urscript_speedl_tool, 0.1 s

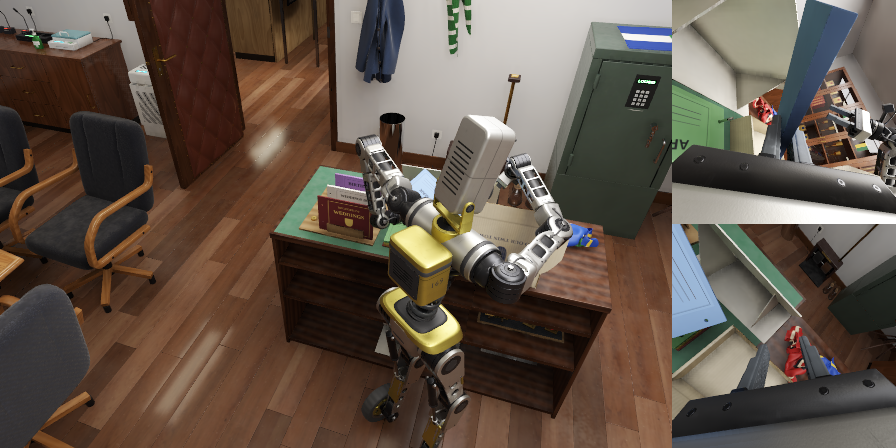R 621 1039 1530, 6 77 64, 73 -47 50, 42. L 328 1169 1543, 90 4 44, 25 -86 -45, 10. Base. Camera 2170, -2 63 78, 100 2 0

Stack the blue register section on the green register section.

speedl(in_tool([0.000, 0.000, 0.000, 0.00, 0.00, 0.00]), a=5) # right
rq_move(158) # right
speedl(in_tool([-0.070, -0.089, -0.030, 0.07, 0.59, -0.74]), a=5) # left
rq_move(254) # left
set_base([0.000, 0.000, 0.00])
